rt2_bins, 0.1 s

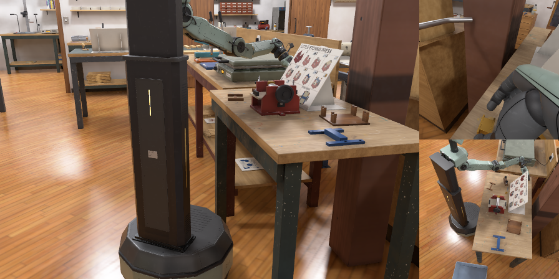R 741 -471 929, 35 -35 -87, -71 -71 0, 29, tips 19 23 149, 19 89 150, 8 52 89, -14 48 79. Base. Camera -1486 -824 1300, 87 37 -32, 39 -92 0

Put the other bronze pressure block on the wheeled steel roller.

0 128 128 125 128 128 128 191 128 128 128 128 128 128 128 128 128 128 128 128 128 128 128
